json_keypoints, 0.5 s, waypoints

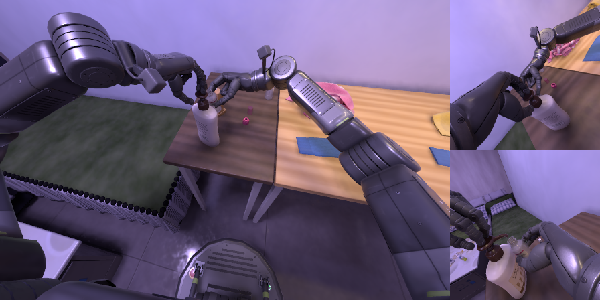R 584 120 144, -49 67 -55, 75 65 11, 29, tips 15 24 124, 23 67 126, 5 67 125, -10 43 56, -22 42 51. L 506 150 214, 29 -16 -94, -82 47 -33, 27, tips 15 -25 124, 24 -67 125, 6 -67 125, -10 -40 66, -21 -39 60. Base. Camera 163 13 458, 57 11 -81, 14 -99 -3
{"right": {"points": [643.2, 39.6, 210.6, 565.6, 104.3, 141.5, 602.2, 135.8, 147.0], "thumb": [14.8, 23.8, 124.2], "index": [23.0, 67.3, 125.7], "middle": [5.3, 67.4, 124.8], "ring": [-10.3, 43.0, 55.9], "little": [-22.1, 41.6, 50.7]}, "left": {"points": [471.7, 169.1, 327.4, 487.0, 160.9, 206.3, 525.5, 138.7, 221.9], "thumb": [15.0, -25.2, 124.1], "index": [24.0, -67.4, 125.5], "middle": [5.8, -67.3, 125.1], "ring": [-9.9, -40.2, 66.2], "little": [-21.4, -39.2, 59.8]}, "base": [0.0, 0.0, 0.000]}

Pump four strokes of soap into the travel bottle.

{"right": {"points": [651.5, 16.9, 207.5, 584.7, 93.4, 141.4, 612.1, 113.3, 145.4], "thumb": [18.3, 53.8, 114.2], "index": [21.0, 48.3, 119.7], "middle": [5.6, 54.6, 119.9], "ring": [-10.6, 42.5, 55.7], "little": [-21.7, 41.7, 51.0]}, "left": {"points": [477.7, 169.3, 358.5, 490.2, 163.1, 236.9, 529.6, 140.2, 251.6], "thumb": [15.3, -25.7, 124.3], "index": [23.5, -67.6, 125.1], "middle": [6.0, -68.0, 126.6], "ring": [-9.9, -40.3, 66.4], "little": [-21.2, -39.4, 60.1]}, "base": [0.1, 0.0, 0.000]}
